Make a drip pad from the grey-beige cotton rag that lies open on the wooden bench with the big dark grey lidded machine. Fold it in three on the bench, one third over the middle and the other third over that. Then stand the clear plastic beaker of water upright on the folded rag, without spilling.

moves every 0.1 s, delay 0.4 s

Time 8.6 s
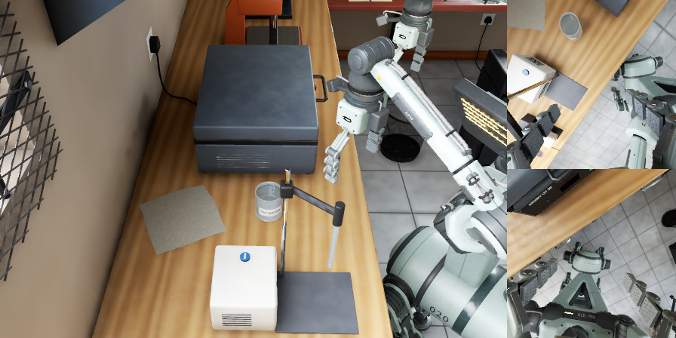C544 R595679519500600500572500570116e675638538 L549670426500600500572500570116e598649369

hold
R500498500 L500498500
R500491500e500492500 L500492500e500492500
R500484500e500483500 L500484500e500483500
R500478500e500479500 L500477500e500478501
R500475500e499479499 L500475500e500478502
R500477500e499480499 L500477500e500479501
R500481500e500480500 L500481500e500481500
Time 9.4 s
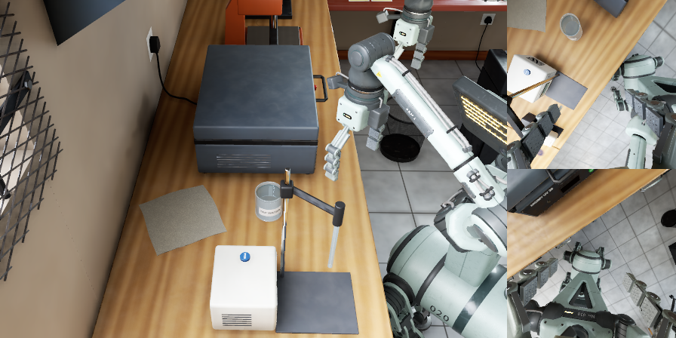C544 R595678519500600500572500570116e675636538 L549668426500600500572500570116e598647369

R500481500e500480500 L500480500e500480500
R500480500e500480500 L500480500e500480500
R500480500e500480500 L500481500e500481499
R500485500e501480501 L500485500e500482498
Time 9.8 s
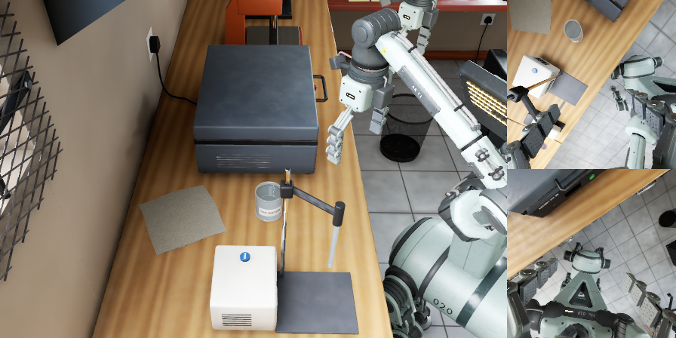C544 R595667519500600500572500570116e675627537 L549658426500600500572500570116e598637370

R500492500e501486502 L500492500e500488497
hold
hold
hold
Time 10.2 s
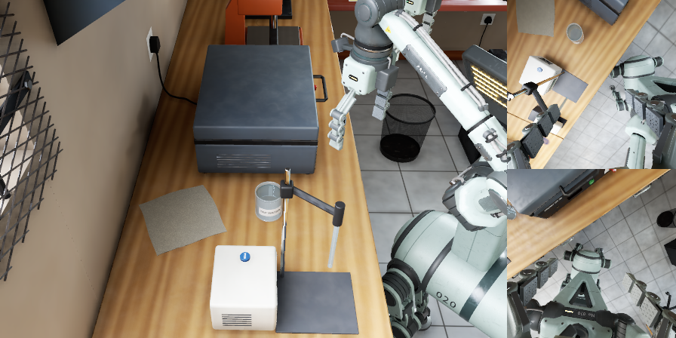C544 R595658519500600500572500570116e675618537 L549649426500600500572500570116e598629370

hold
L495503503500498501485e492503500
L487506506500495501470e482506499
L476511511501492501500e473508502
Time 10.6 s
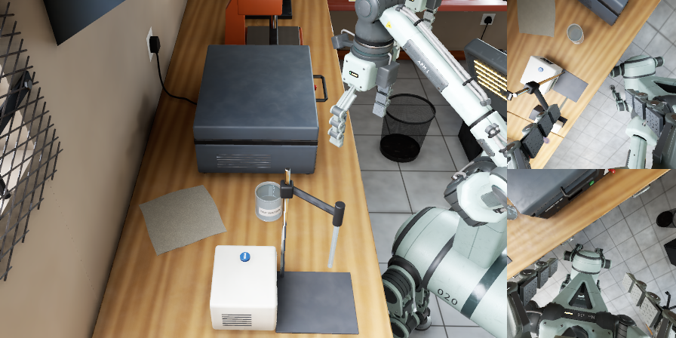C544 R595656519500600500572500570116e676615538 L549647426500600500572500570116e598626369

L466516516501488503460e475503508
L460520519501486504466e474502512
L457522520501485504464e472503514
L455524521501484504500e476500517
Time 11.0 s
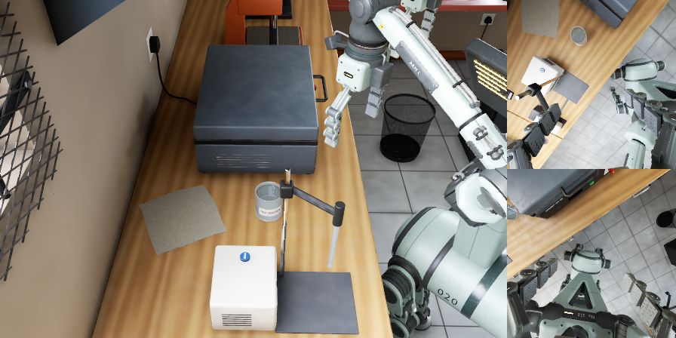C544 R595656519500600500572500570116e676615538 L545649428499600500568501573110e594627369

L455524521501484504478e481495520
L456524521501484505500e478500519
L457525520502485505476e474506518
L457527520502485504500e476504520
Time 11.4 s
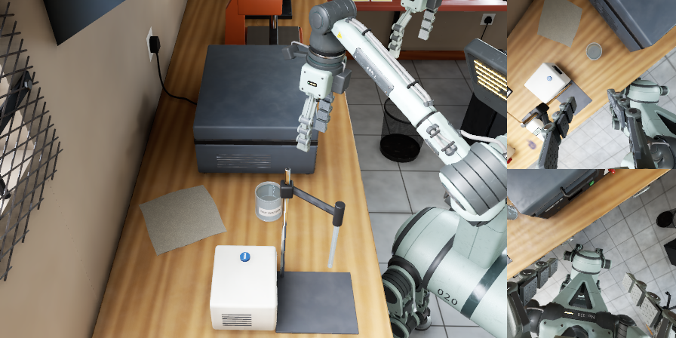C544 R595656519500600500572500570116e676615538 L527658436494600500550503586056e582628373

L457527520501485505500e475505522
L458528520501486505500e474509522
L459530520502486504500e476508524
L459531519502486504500e476511525
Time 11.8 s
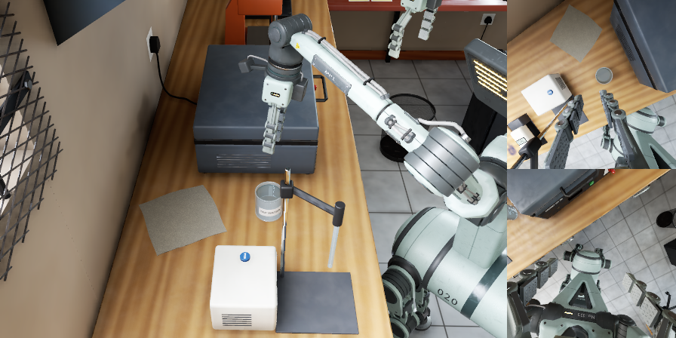C544 R595656519500600500572500570116e676615538 L508669445489599500528504596029e571628382

L460532519501487505500e475514525
L461534518501488504500
L462534518501488504500
L464535518501489504500e478520527
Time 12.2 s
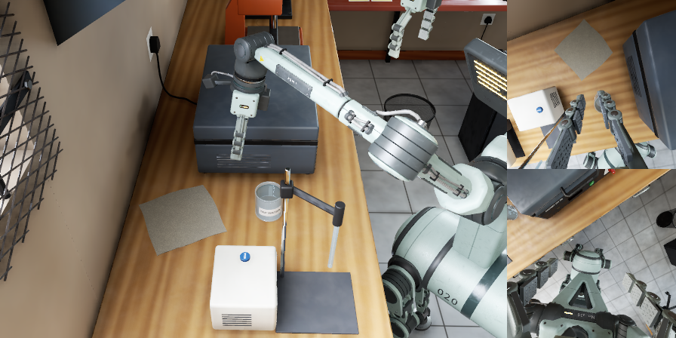C544 R595656519500600500572500570116e676615538 L489682453484599497506504600026e560631393

L464536518501489504500e478523527
L465538516501490504500
L469536516501491503500
L474531513501493503500
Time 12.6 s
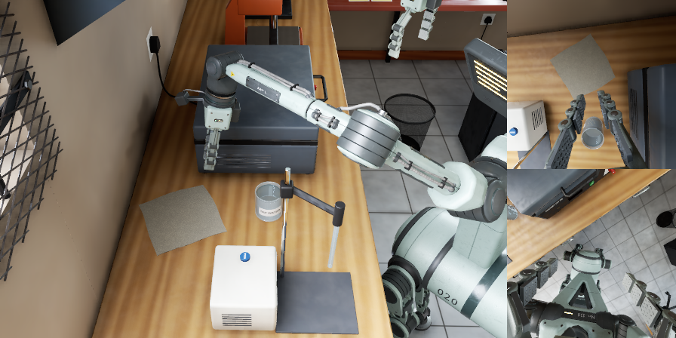C544 R595656519500600500572500570116e676615538 L472697461480598494487503599026e549637406

L479525510501494503500
L486517507501496502500
R500500500 L492509505
L497504503501499501500
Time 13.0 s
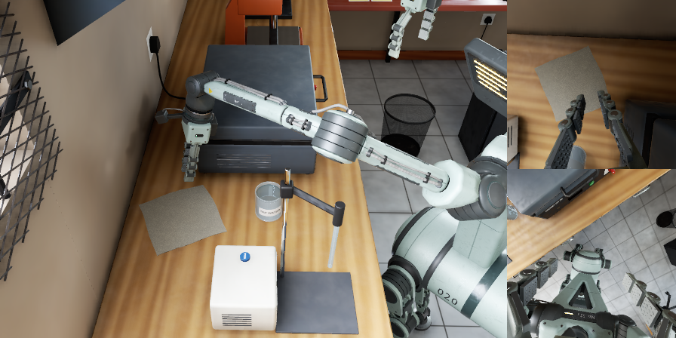C544 R595656519500600500572500570116e676615538 L457714468478597491472502596026e540647420

L499501501
hold
hold
L497503500
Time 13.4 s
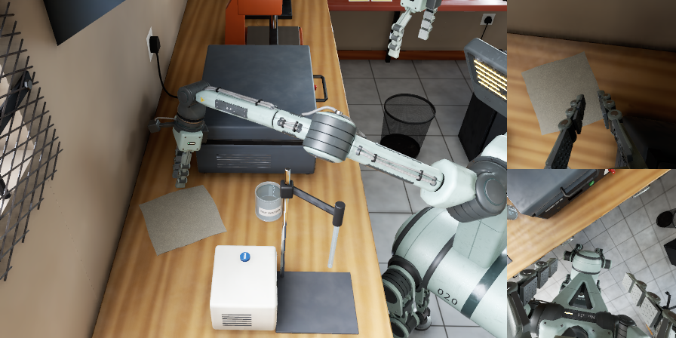C544 R595656519500600500572500570116e676615538 L452720470476597491467501594026e537653427

L494508500500499500500
L489515501500497499500
L486520501500497499500
L488522501500497499500
L492520500
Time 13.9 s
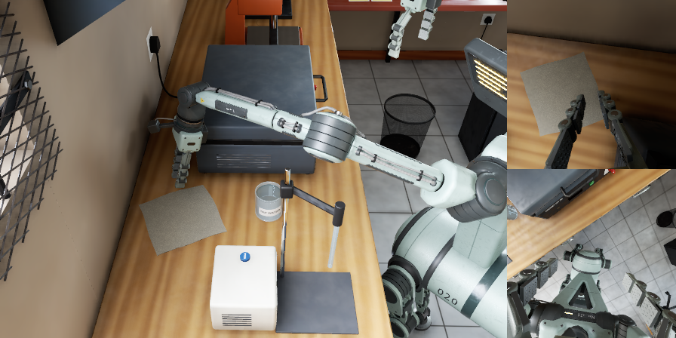C544 R595656519500600500572500570116e675615538 L451721470476597492466500594026e536654428

L496515500
L499509500
L500506500
hold
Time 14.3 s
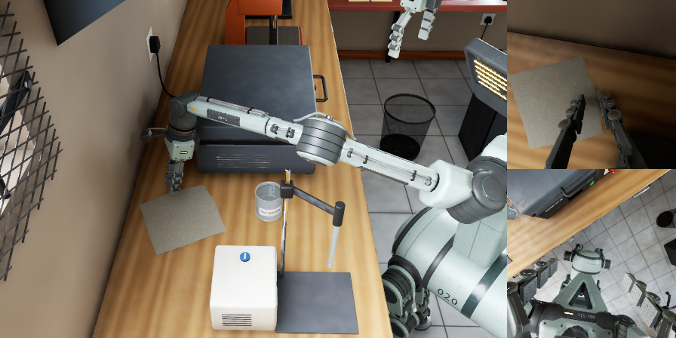C544 R595656519500600500572500570116e675615538 L446729470478597490462500593026e534662434

hold
L500504500501500500493
L500503499501500500486
L500503497
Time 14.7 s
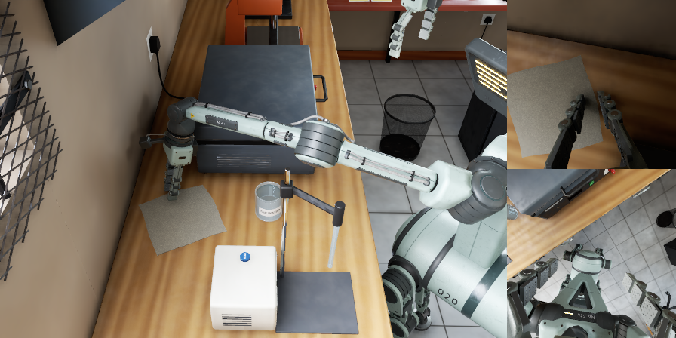C544 R595656519500600500572500570116e675615538 L445732470477597490462500592026e533664435

L501503497500500500482
L501503497
L501503497500500500495
L501503496
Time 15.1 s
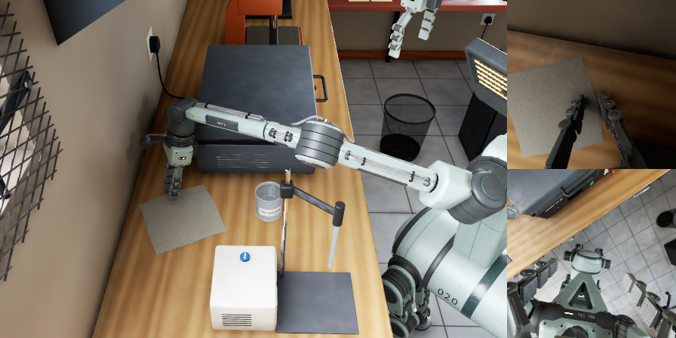C544 R595656519500600500572500570116e675615538 L445732470477597491462500592026e533664434

L501503496
L501503496
L501503496
L501500496502499502500
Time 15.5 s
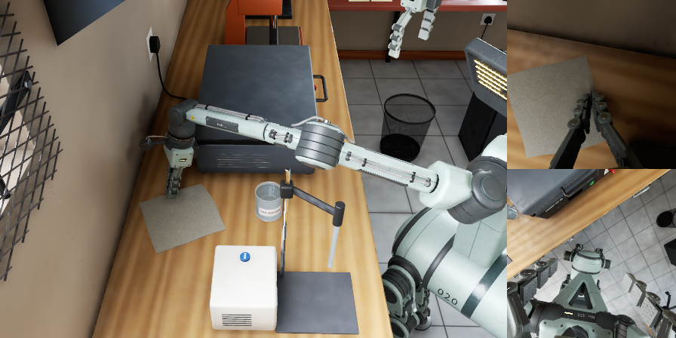C544 R595656519500600500572500570116e675615538 L446733469477597491462500592002e533663432

L501498497505499504500
L501493497507500507500
L502489498509500509500
L503490499508500507500
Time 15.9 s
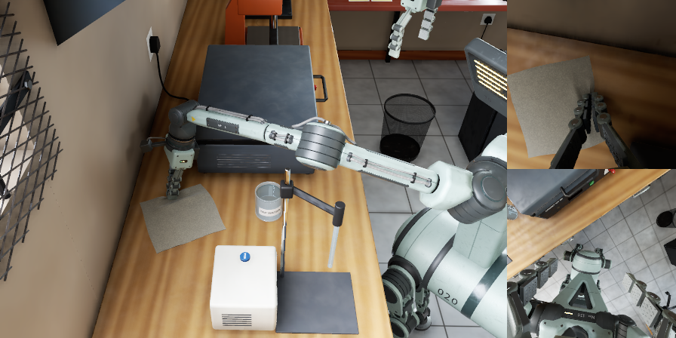C544 R595656519500600500572500570116e675615538 L446733468477597491462500592002e533662431

L502495499505500504500
L500499499
hold
hold
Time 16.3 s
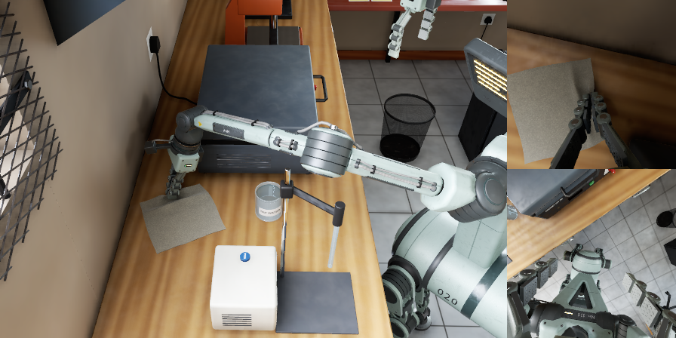C544 R595656519500600500572500570116e675615538 L447730467467594500462486591002e535656418

hold
hold
Le503493506
Le506486513
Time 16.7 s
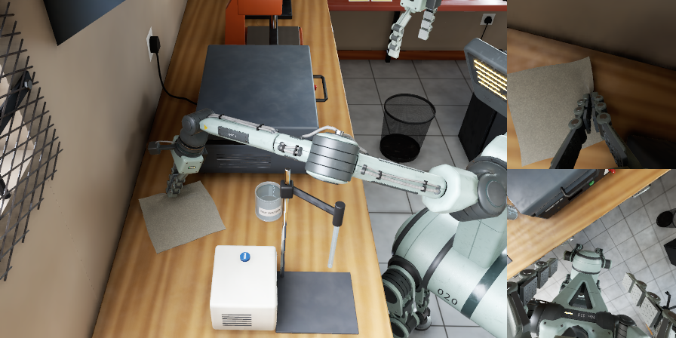C544 R595656519500600500572500570116e675615538 L447729466464593504462481591002e537655414

Le508484516
Le507486517
Le507487518
Le507488519
Le508489519
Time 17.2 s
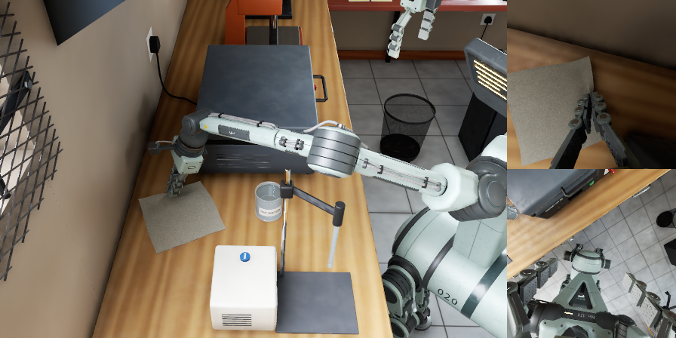C544 R595656519500600500572500570116e675615538 L447729466464593504462481591002e538652417

Le507491518
hold
hold
hold
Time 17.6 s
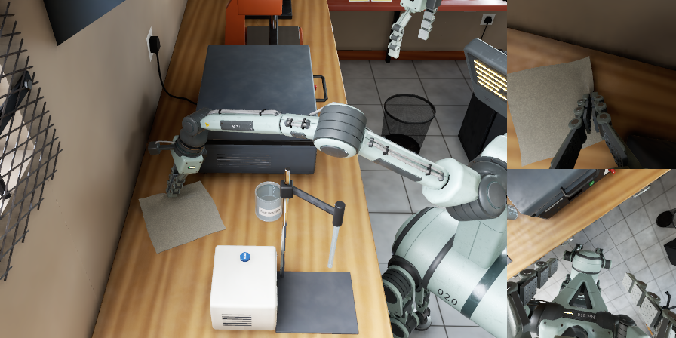C544 R595656519500600500572500570116e675615538 L447729466464593504462481591002e541646425

hold
L501498497502499502500
L502495494505499504500
L504492491509499507500e509487467
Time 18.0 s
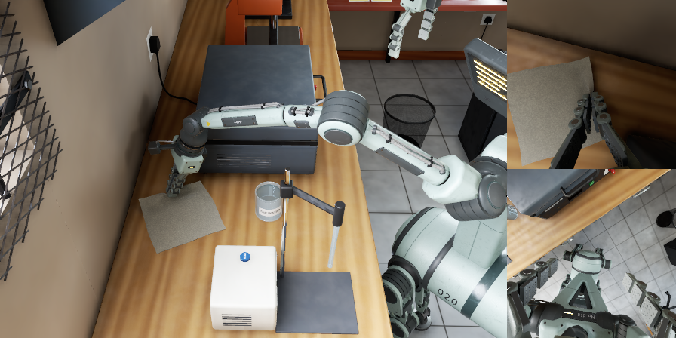C544 R595656519500600500572500570116e675615538 L447729466464593504462481591002e542644429

L506491488511499509500e511486458
L509492485508499510500e514485464
L510495482504498509500e516485476
L510500480501497506500e513488485
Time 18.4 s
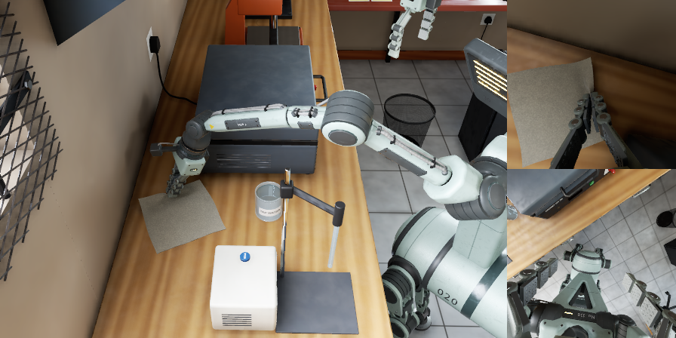C544 R595656519500600500572500570116e675615538 L448727465459591509462475589002e544641426

L510505480498498504500e510491491
L509510481496499502500e506494496
L508512484495499501500e503498499
L504511490496499500500e499501500
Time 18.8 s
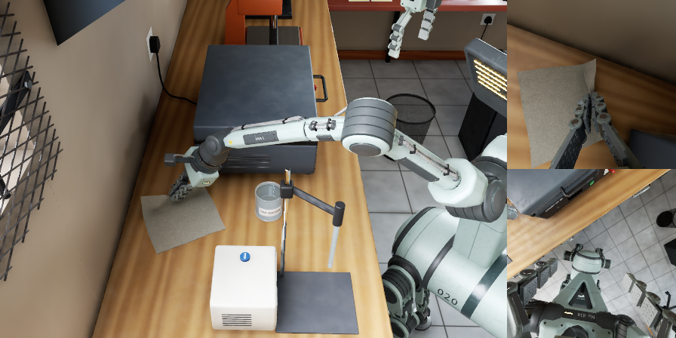C544 R595656519500600500572500570116e675615538 L451724458447583517465461585002e550635411

L502509495497499499511e497503500
L501505498e498503498
L502502498499500499524e499502495
L502499497498500499500e500502493
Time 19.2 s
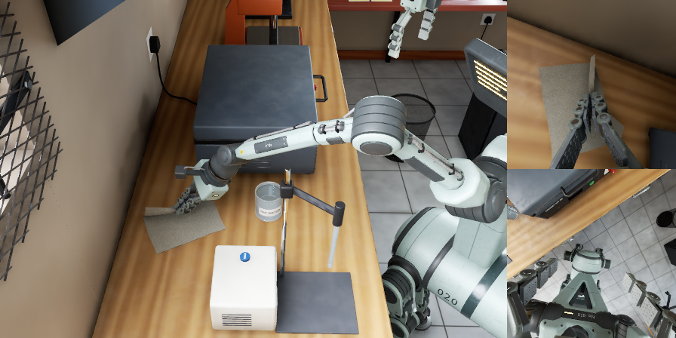C544 R595656519500600500572500570116e675615538 L456729450443582511465464586002e553632409

L502499497497500499500e499502494
L502499497496500498500e499503495
L502498497496500498500
L501499497497500499500
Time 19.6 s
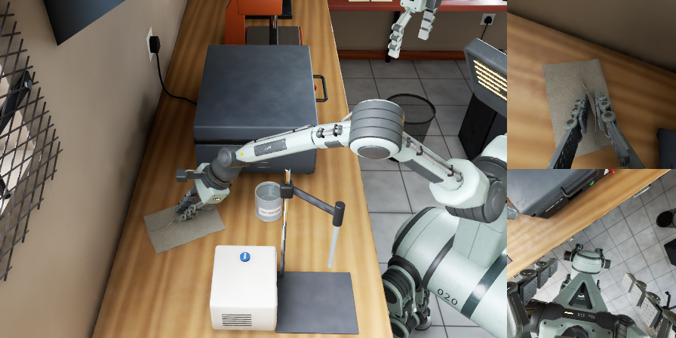C544 R595656519500600500572500570116e675615538 L456730448444583509464467587019e552633408

hold
hold
L501494499498500499500e499504492
L502487497495500497500e499506485
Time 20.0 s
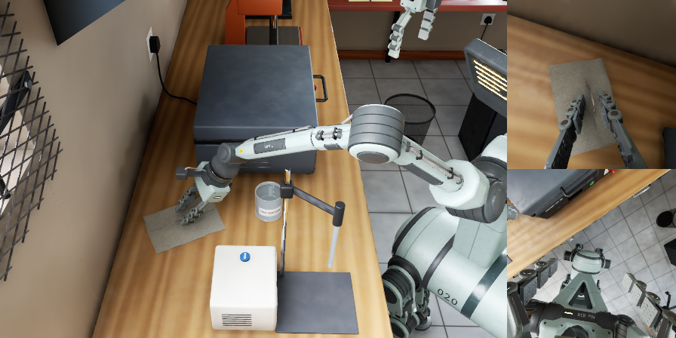C544 R595656519500600500572500570116e675615538 L457730447446584504463472589026e552634406

L508482489493499494500e500506482
L515482482490499491500e501507480
L519488477490499489500e501508481
L519495476492499489500
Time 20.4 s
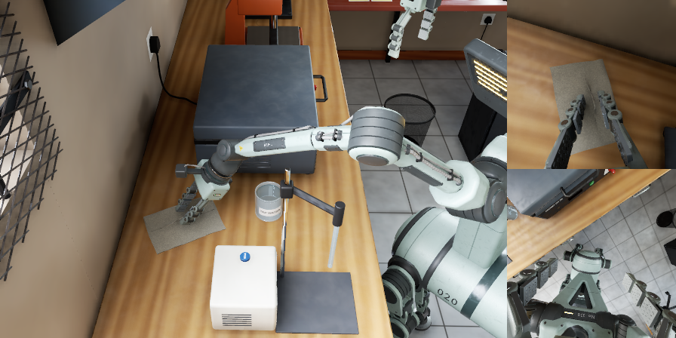C544 R595656519500600500572500570116e675615538 L458728447448585502463475590026e552634405

L515498481494499492500
L510499488496499495500
L505500495
hold
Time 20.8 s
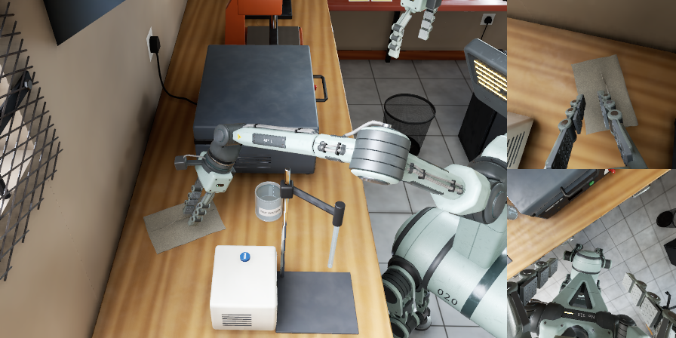C544 R595656519500600500572500570116e675615538 L464721439460591490459493591026e552637396

hold
hold
hold
Le503490512
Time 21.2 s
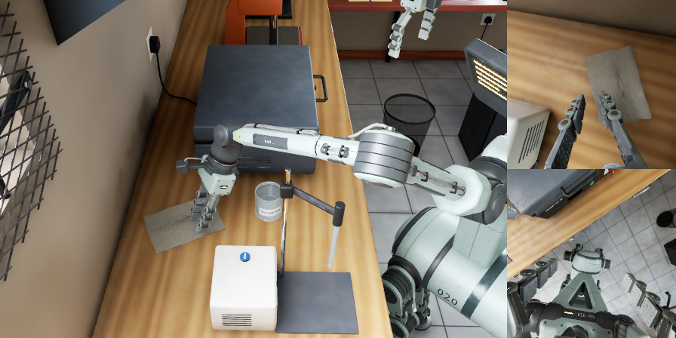C544 R595656519500600500572500570116e675615538 L468721434466593485458499591026e553637394

Le507482523
L500500500499500500500e508481526
Le508483527
Le508485527
Le506490520
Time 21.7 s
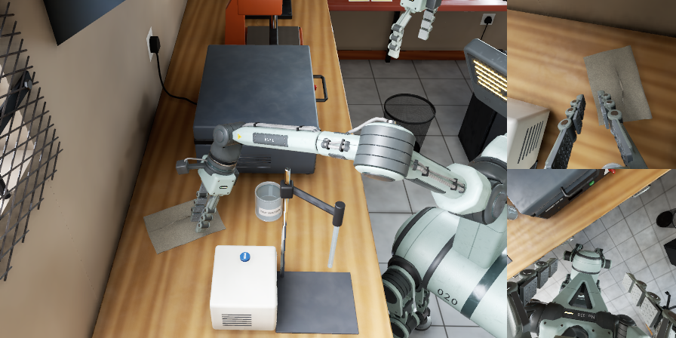C544 R595656518500600500572500570116e675615538 L468721434466593485458500591026e554635397

hold
hold
L499501499
L497506499e495505496
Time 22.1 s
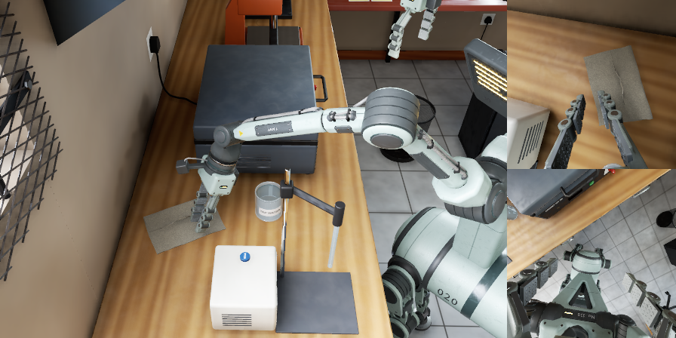C544 R595656519500600500572500570116e675615538 L468721434466593484458500591026e557628408

L494512500e490512491
L491519500e485518488
L490524499e483521487
L494520500e487517489
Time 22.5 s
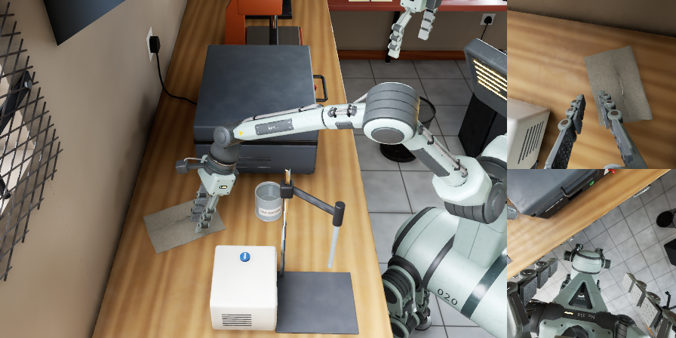C544 R595656519500600500572500570116e675615538 L468721434466593484458500591026e558627411

L498513500501500500493e493511492
L500506501e497506494
L500503501500500500487e498505495
L499503502e497505496
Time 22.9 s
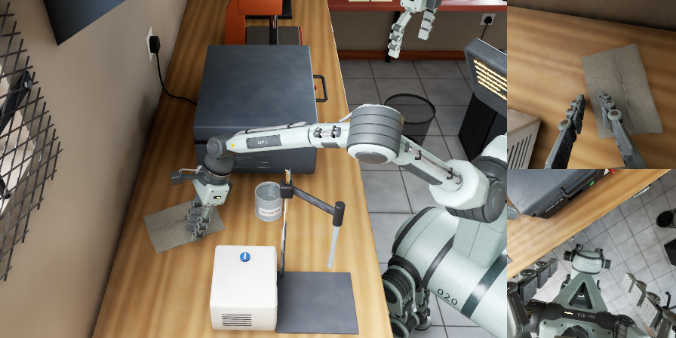C544 R595656519500600500572500570116e675615538 L464730434466593484458501591026e551634406

L498503502500500500492e497506496
L498503503e496506497
L499503503e496506498
L499503503499500500495e497504500
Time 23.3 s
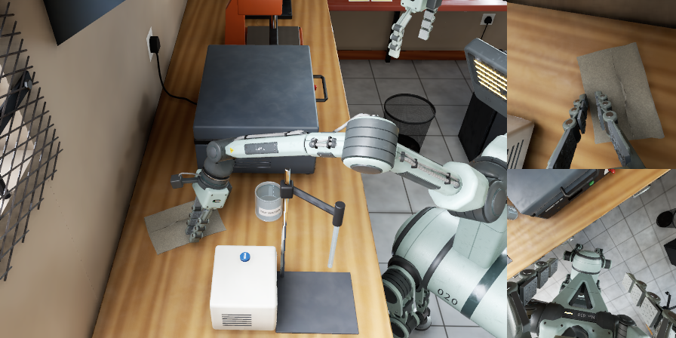C544 R595656519500600500572500570116e675615538 L464732435466593485458500591013e549638403

L499503503e497503502
L498503502e498501503
L498503502500500499500
L498500502497500497500
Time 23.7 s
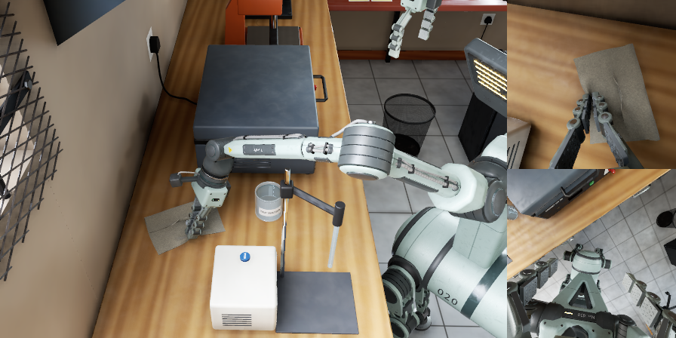C544 R595656519500600500572500570116e675615538 L463732436466593485458499591006e548640402

L498496502493500496500e494505512
L497491504489500494500e490508520
L497486506486500492500e488509529
L496486509485500491500e487512536
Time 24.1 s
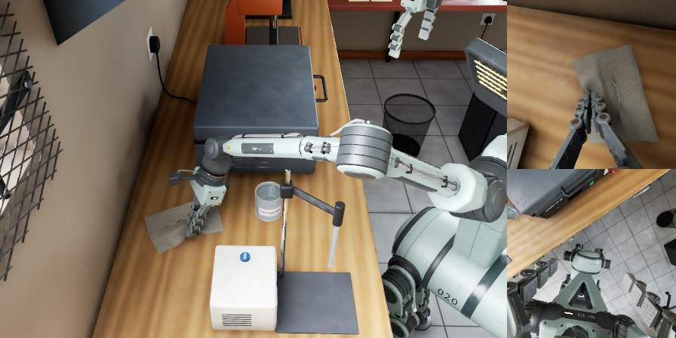C544 R595656519500600500572500570116e675615538 L462732437466593484458501591002e547641403

L495488511485500492500e486517539
L492491515488500493500e488520539
L491493519492500495500e489522535
L490499521496499497500e490524530
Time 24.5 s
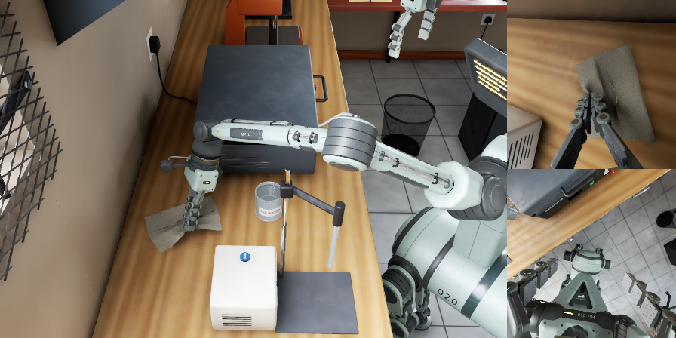C544 R595656519500600500572500570116e675615538 L461728439476592467460521589002e543644411

L489505521499499499500e493523527
L490510521502500500500
L491512519504500500500
L493511512504500501500
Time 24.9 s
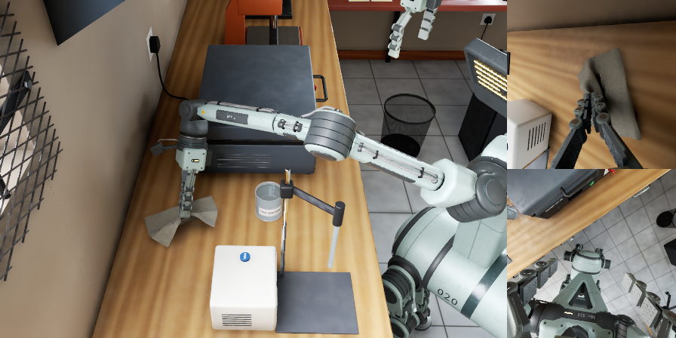C544 R595656519500600500572500570116e675615538 L457724446486587453462539584002e537653428

L496510506503500501511
L499505503502500501500
L500501502501500501524
L499499503502500501500
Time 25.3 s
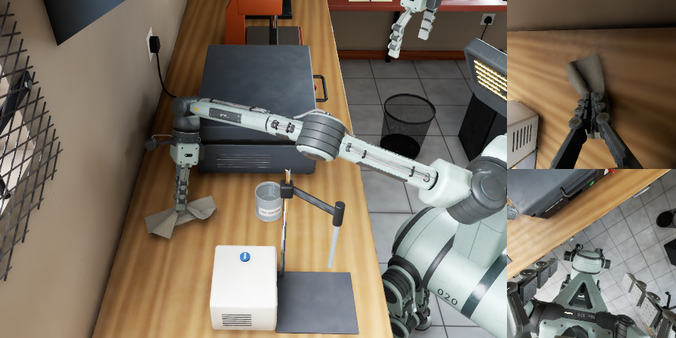C544 R595656519500600500572500570116e675615538 L453729454488589456462537585002e534663439

L498499503503500501500
L498498504504500502500
L499498504504500502500
L499499503503500501500
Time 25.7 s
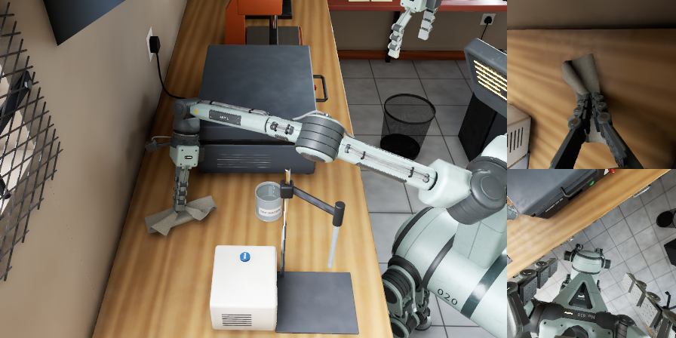C544 R595656519500600500572500570116e675615538 L452730456486590458461534586007e534664439

hold
hold
hold
hold
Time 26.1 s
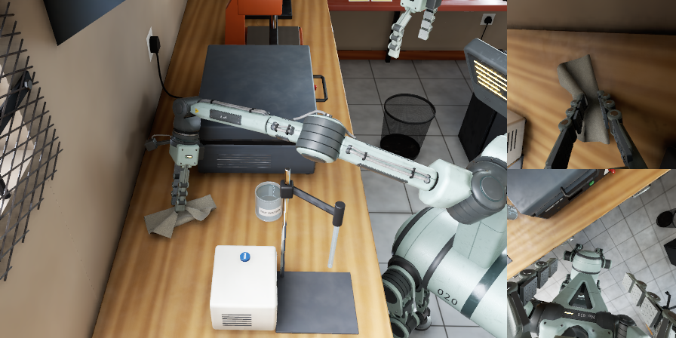C544 R595656519500600500572500570116e675615538 L452730458484592463460528587026e534662437

L500494499500500501500
L500488499501500501500
L500483498503498502500
L498480495505495503500
L497485488506492504500
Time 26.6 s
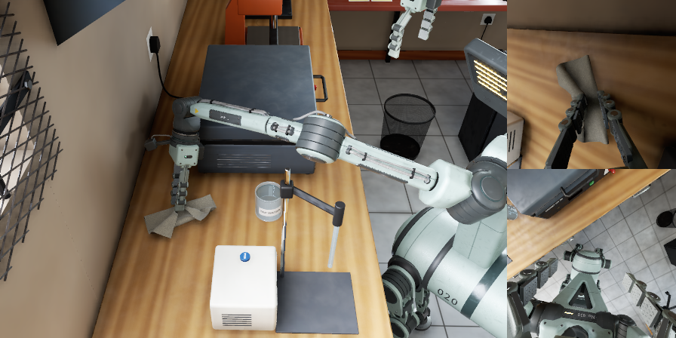C544 R595656519500600500572500570116e675615538 L452730458484592464460527588026e534662437

L496493482507488504500
L496497479507486505500
L496498480507486505500
L496498481507487505500
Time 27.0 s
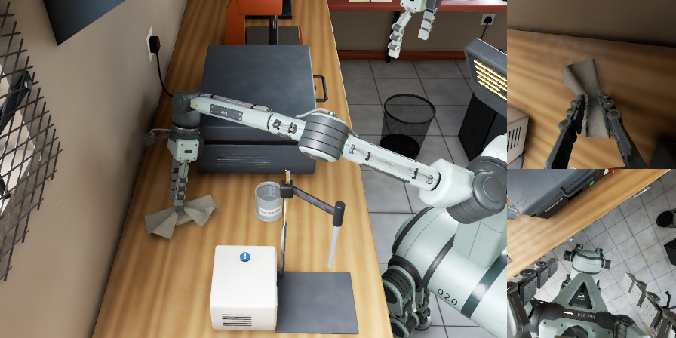C544 R595656519500600500572500570116e675615538 L451724457482592466458524587026e535658433

L496498482506488505500
L497498487504491504500
L498499492503495502500
hold
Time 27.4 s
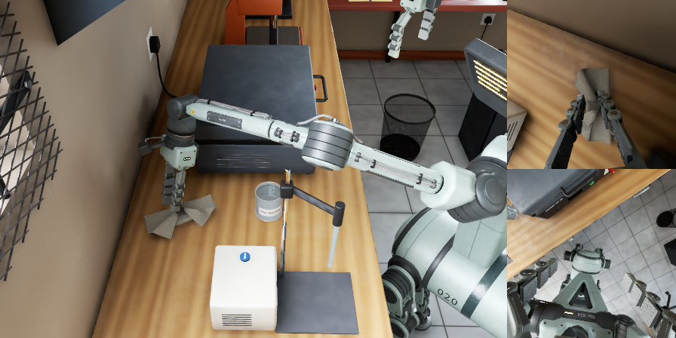C544 R595656519500600500572500570116e675615538 L450721448481594474439509578026e536655423

hold
L500500500
hold
hold
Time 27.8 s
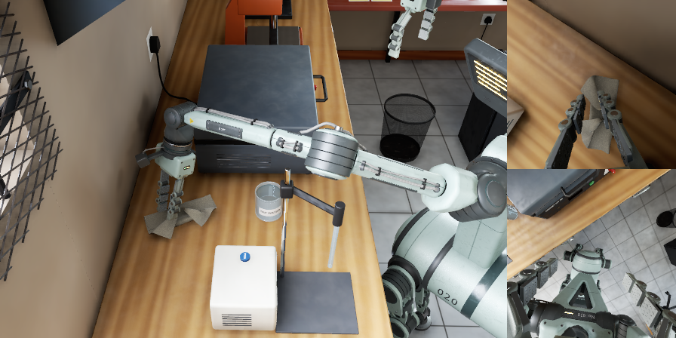C544 R595656519500600500572500570116e675615538 L448720442478595478428500570026e536654416

Le503493507
Le505488513
Le506488514
Le505489515
Le505489516
